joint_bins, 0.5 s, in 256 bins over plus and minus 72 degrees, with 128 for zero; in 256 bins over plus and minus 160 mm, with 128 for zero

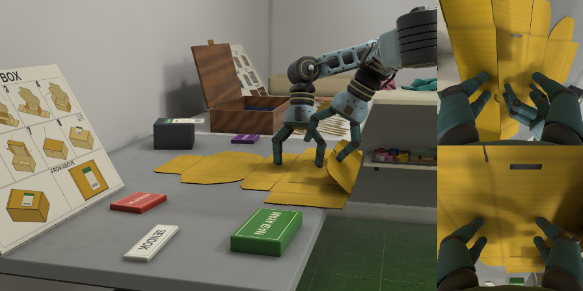R joints 80 6 -96 41 -75 68 31, 598 -23 823, -1 30 -95, -100 0 0, 83, tips 18 -50 131, 19 49 132, -19 49 131, -19 -50 131. L joints 85 23 -99 101 -127 76 85, 527 29 874, 49 0 -87, 87 0 49, 68, tips 19 43 131, 19 -41 131, -19 -42 131, -19 43 131. Torso joints 659. Base. Camera 372 1392 1139, 28 -94 -19, -96 -29 -1

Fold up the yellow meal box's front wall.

128 127 128 127 128 128 127 192 128 128 128 128 128 128 128 128 128 128 128 128 128 128 128 127 128 128 127 123 128 128 128 128 128 128 128 128 128 128 128 128 128 128 128 128
